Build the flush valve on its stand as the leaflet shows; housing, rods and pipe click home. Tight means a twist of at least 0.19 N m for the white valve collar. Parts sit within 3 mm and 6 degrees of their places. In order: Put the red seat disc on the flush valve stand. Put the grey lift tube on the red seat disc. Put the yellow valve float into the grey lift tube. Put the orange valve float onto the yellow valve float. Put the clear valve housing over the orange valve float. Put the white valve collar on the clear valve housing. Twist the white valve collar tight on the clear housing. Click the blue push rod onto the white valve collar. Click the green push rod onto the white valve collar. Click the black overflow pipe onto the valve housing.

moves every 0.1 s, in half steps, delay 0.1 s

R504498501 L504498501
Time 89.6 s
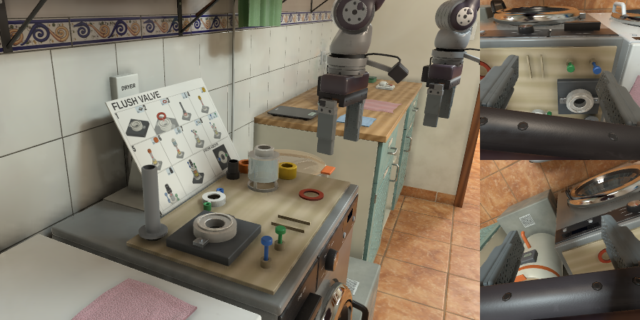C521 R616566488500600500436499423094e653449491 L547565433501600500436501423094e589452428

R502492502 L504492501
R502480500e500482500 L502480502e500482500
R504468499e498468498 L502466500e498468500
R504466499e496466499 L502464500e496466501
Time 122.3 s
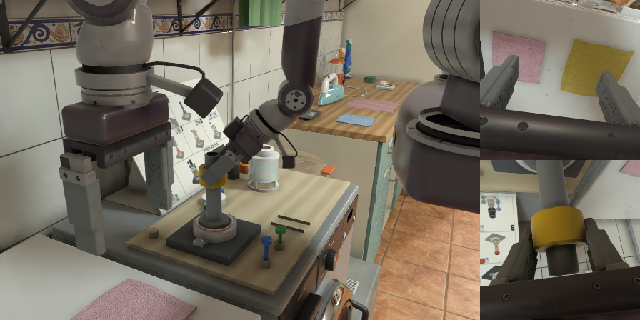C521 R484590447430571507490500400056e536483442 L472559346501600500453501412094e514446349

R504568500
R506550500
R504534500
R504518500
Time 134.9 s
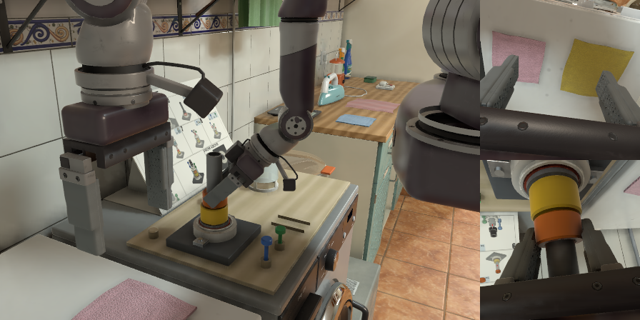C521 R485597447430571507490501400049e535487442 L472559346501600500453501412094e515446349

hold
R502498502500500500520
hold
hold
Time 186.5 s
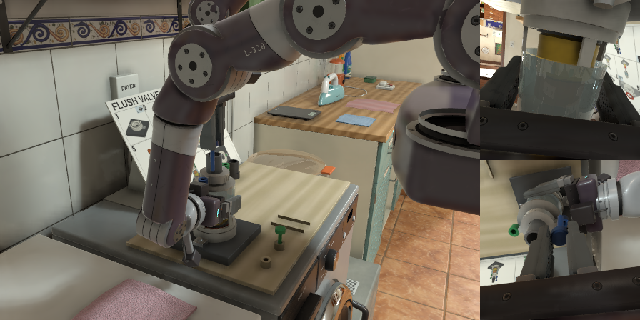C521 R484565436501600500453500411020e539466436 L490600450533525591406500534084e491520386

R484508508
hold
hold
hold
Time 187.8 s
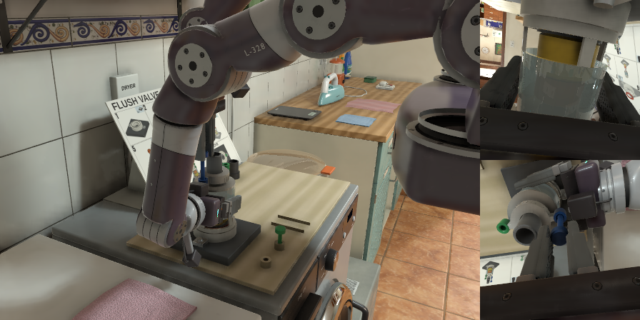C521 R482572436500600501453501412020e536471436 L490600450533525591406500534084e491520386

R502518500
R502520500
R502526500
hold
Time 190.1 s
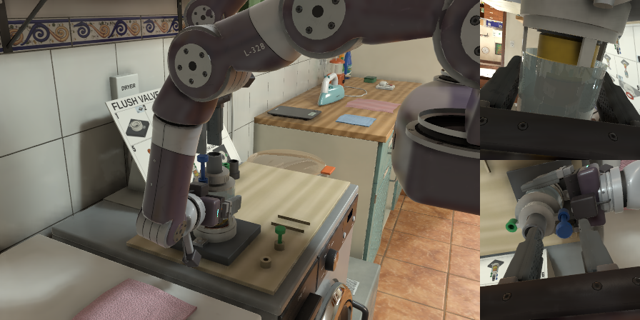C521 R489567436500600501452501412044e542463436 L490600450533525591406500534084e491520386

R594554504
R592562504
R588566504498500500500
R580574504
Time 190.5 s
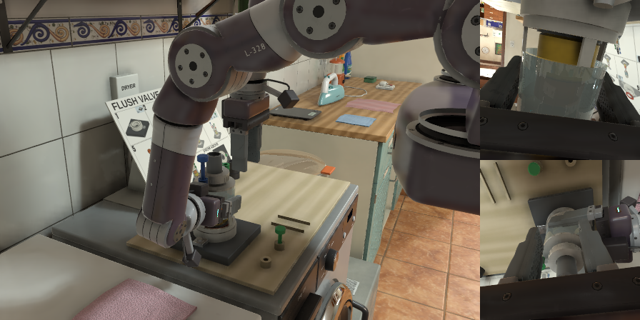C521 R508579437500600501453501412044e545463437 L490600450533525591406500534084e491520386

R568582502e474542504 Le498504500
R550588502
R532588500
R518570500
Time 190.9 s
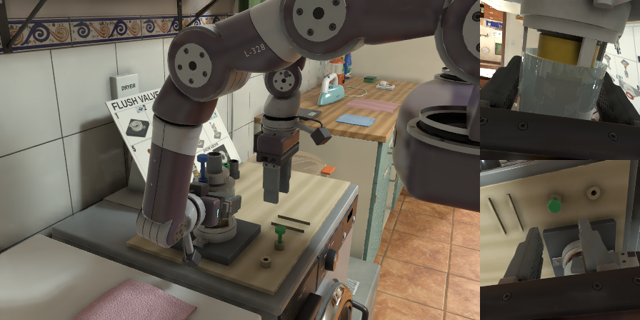C521 R520597438500600500453500412044e539475437 L490600450533525591406500534084e491520387

R508546500500500500500
R502522500
hold
R502500500
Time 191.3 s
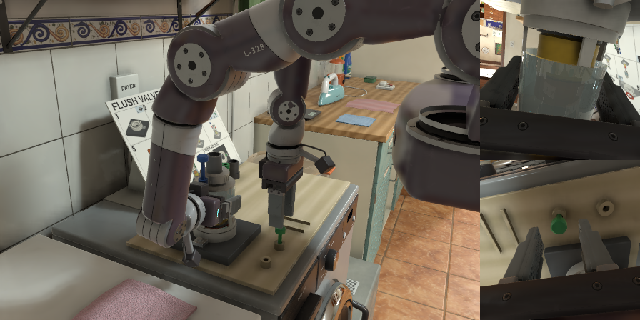C521 R521606438500600500453500412044e537480437 L490600450533525591406500534084e491520387

hold
R502502502
R502516504
R502530504
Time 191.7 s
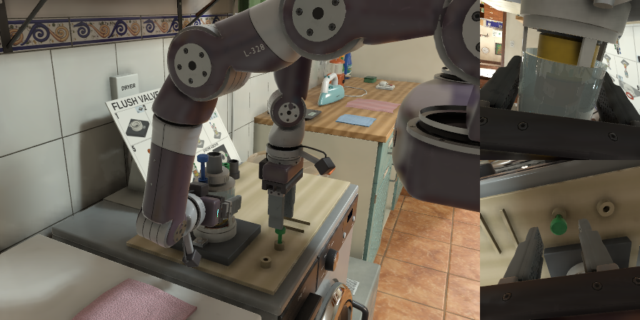C521 R521607438500600500453500412044e537482438 L490600450533525591406500534084e491520387

R502532502
R502526502
hold
hold
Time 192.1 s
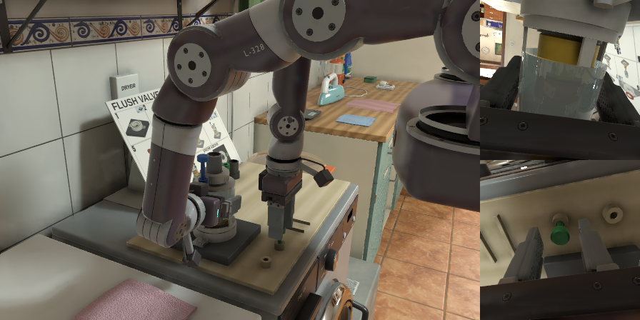C521 R521613439500600500453500412044e535487438 L490600450533525591406500534084e491520387

hold
R502500500500500500460
R502500500500500500460
R502500500500500500477
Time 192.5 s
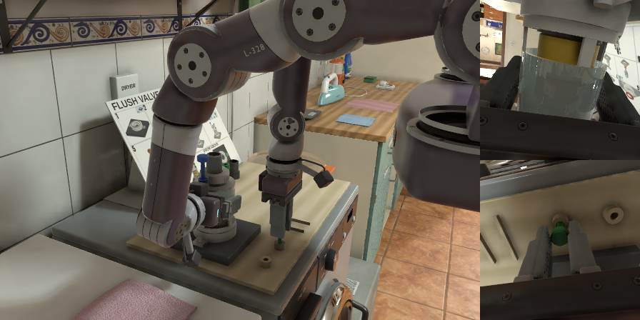C521 R521613439500600500453500412020e535487438 L490600450533525591406500534084e491520387

hold
hold
hold
R500480500
R500460502
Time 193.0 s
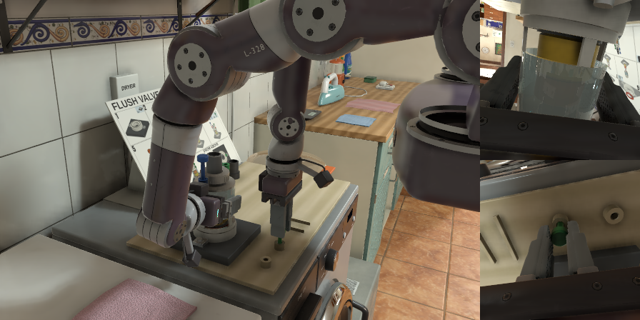C521 R522613439500600500453501412020e535486438 L490600450533525591406500534084e491520387

R496448504
R492446508
R476434516
R460420526
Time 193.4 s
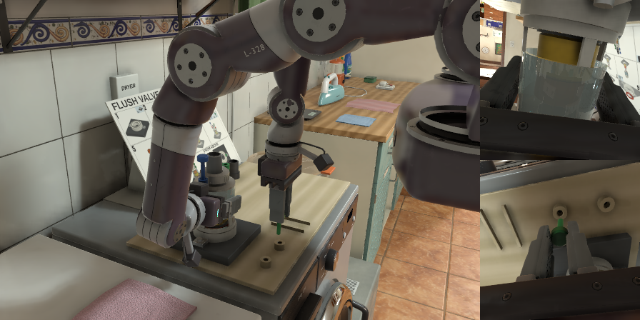C521 R520602440500600500453500412020e539475439 L490600450533525591406500534084e491520387

R452410530
R448406534
R444406536
R442410538
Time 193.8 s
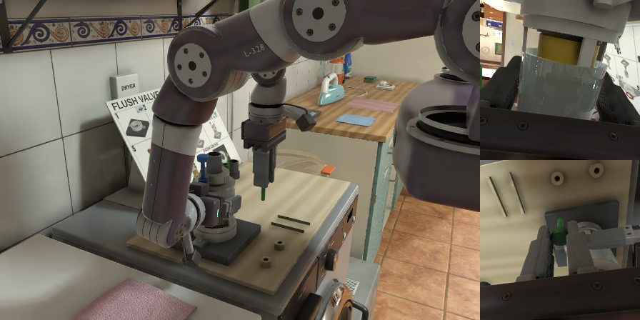C521 R509583446500600500453500412020e544463443 L490600450533525591406500534084e491520387

R438424540
R434444542
R444474536
R460498526
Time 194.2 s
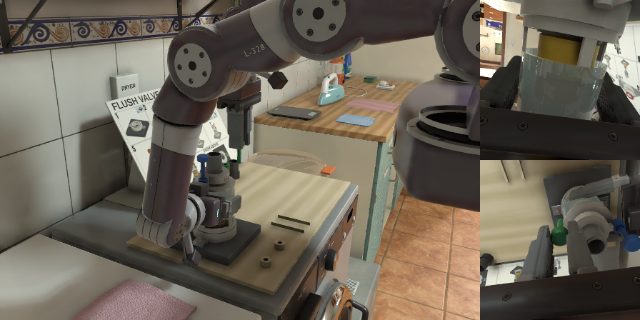C521 R496569454500600500453500412020e543462446 L490600450533525591406500534084e491520387

R480506514
hold
hold
R502500500
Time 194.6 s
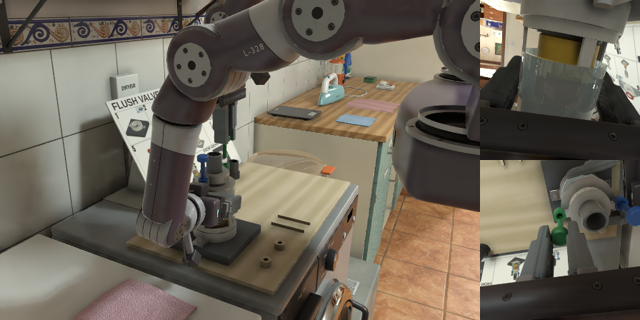C521 R493570457500600500453500412020e542464447 L490600450533525591406500534084e491520387

hold
hold
R502500502
R504506502
R504514500
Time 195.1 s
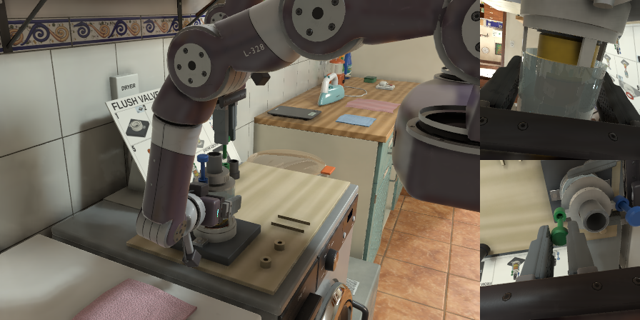C521 R493570457500600500453500412020e541464447 L490600450533525591406500534084e491520387

R502518500
R500518500
R502518500
R502518500
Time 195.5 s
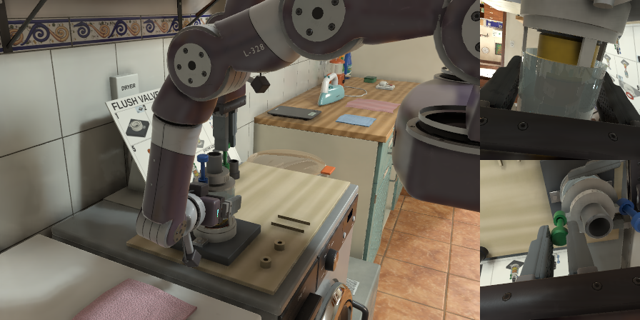C521 R493574457500600500453500412020e540467448 L490600450533525591406500534084e491520387

R502518500
R502516500
R502520500
R502526500
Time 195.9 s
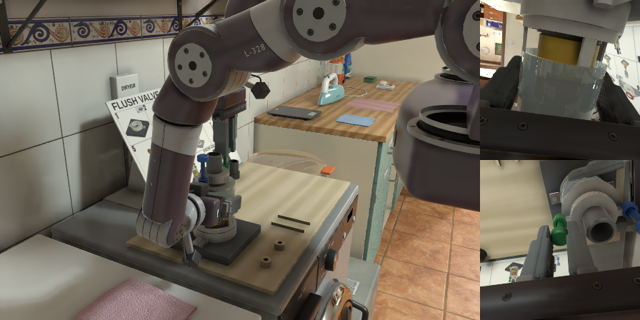C521 R493576457500600500453500412020e539468448 L490600450533525591406500534084e491521387

R502526500
hold
hold
R502518500
R502510500
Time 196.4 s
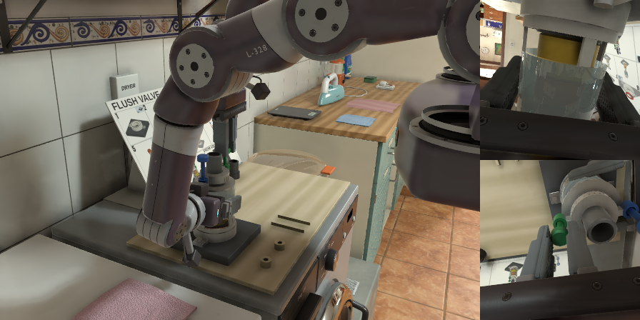C521 R493576457500600500453500412020e539468448 L490600450533525591406500534084e491521387

R502502500
R502496500
R502496500500500500500
hold
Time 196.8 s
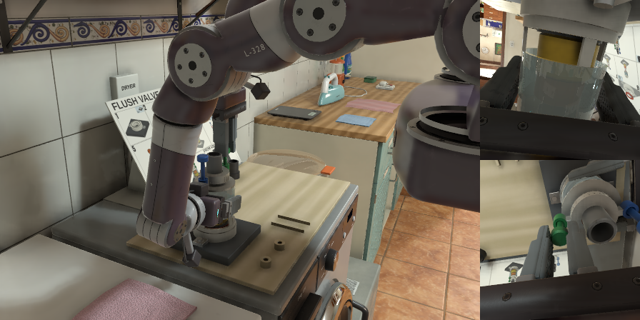C521 R493576457500600500453500412020e539468448 L490600450533525591406500534084e491520387

hold
R502496500500500500510
R502496500500500500509
hold
hold
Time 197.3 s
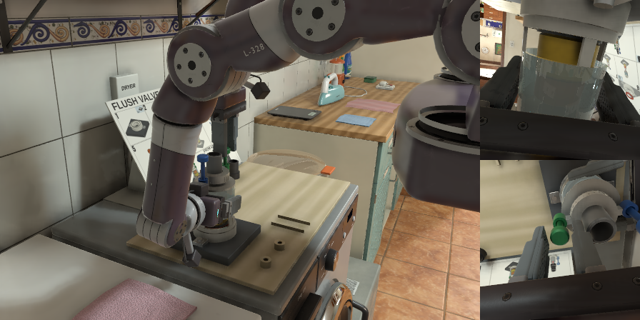C521 R493576457500600500453500412029e540467448 L490600450533525591406500534084e491520387

hold
hold
R502474504
R502450510
R504452536500504502500
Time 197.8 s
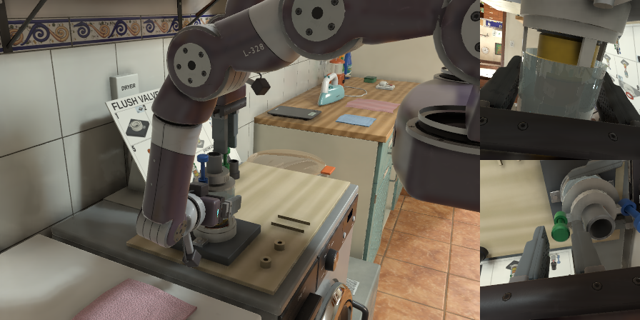C521 R493571457500600500453500412029e541464448 L490600450533525591406500534084e491520387

R504474562500510504529
R506504584502512504500
R506528592502514504500
R506540596502514506500
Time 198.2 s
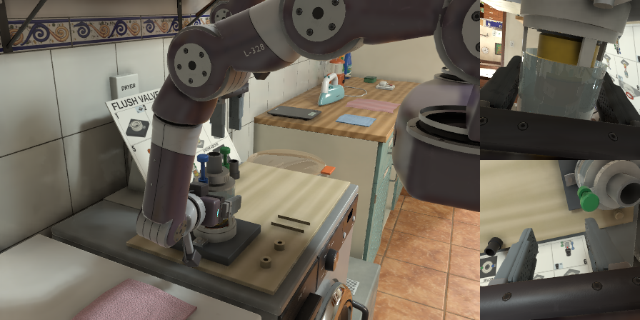C521 R493570473497600501446499416058e543465456 L490600450533525591406500534084e491520387

R506542598504512506500
R506542596504510506500
R506544596504510506500
R506542596506512506500
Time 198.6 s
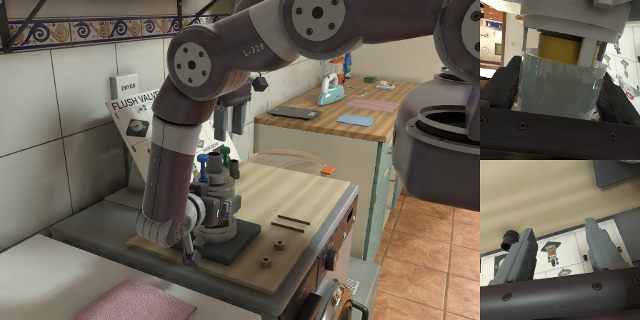C521 R494579494493600503439498420058e543474468 L490600450533525591406500534084e491520387

R506542598506510504500
R506544596506508504500
R506546594506508506500
R506550592508508506500
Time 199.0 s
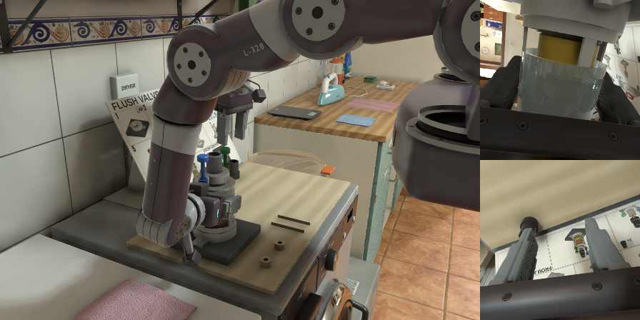C521 R495589514491599506434499425058e544486479 L490600450533525591406500534084e491520386

R506556588508506506500
R504562580
R502560570506502504500
R502550550506502504500
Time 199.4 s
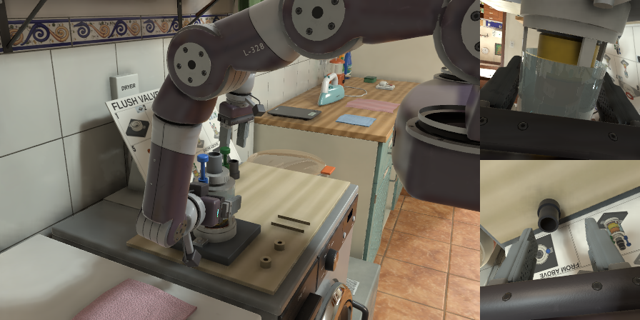C521 R496601531489599510432499427058e545504488 L490600450533526591406500534084e491520386

R502534532
R502518516504500502500
hold
hold
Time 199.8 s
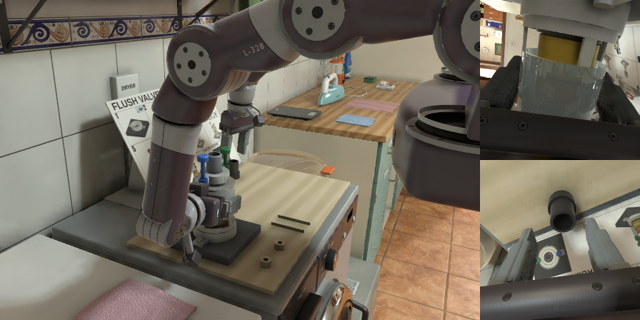C521 R496606536488599512432500427058e546511489 L490600450533525591406500534084e491520386

hold
R500498498
R500498498
R498498496
hold
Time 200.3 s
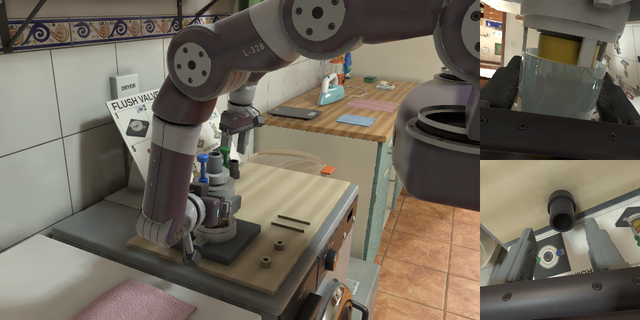C521 R496606535487598512432500427058e546511489 L490600450533525591406500534084e491520386

hold
hold
R502518494
R502538492
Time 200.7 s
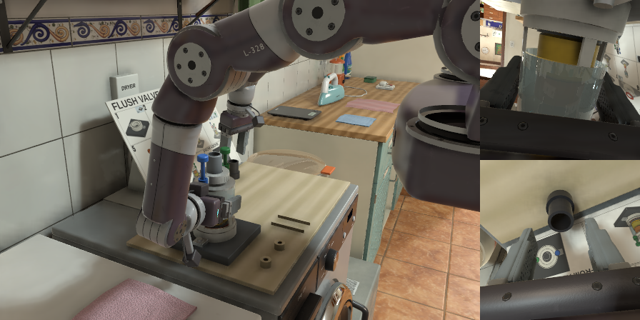C521 R496606535487598512432500427058e546512489 L490600450533525591406500534084e491520386

R502542492
R502530496
R502516498
hold
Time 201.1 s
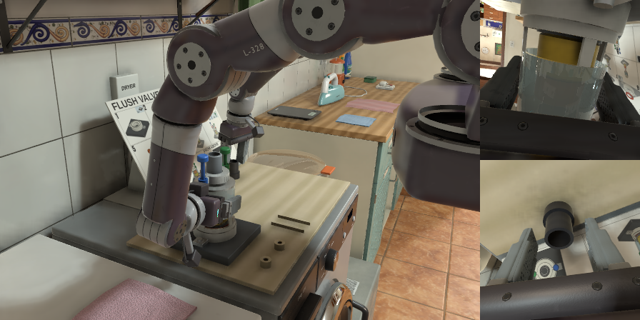C521 R496614534488599512432500427058e546519488 L490600450533525591406500534084e491520386

hold
R502498500500500500460
R502498500500500500460
R502498498500500500460
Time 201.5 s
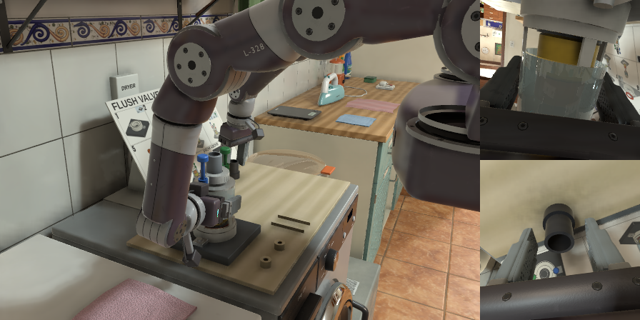C521 R496614534488599512432500427043e546519488 L490600450533525591406500534084e491520386

R500498498500500500469
hold
hold
hold
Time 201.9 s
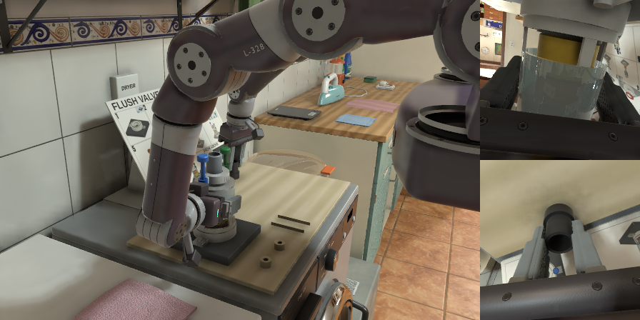C521 R496614534488599512432500427030e546519488 L490600450533525591406500534084e491520386

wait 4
R504498500
hold
hold
hold
R500474494
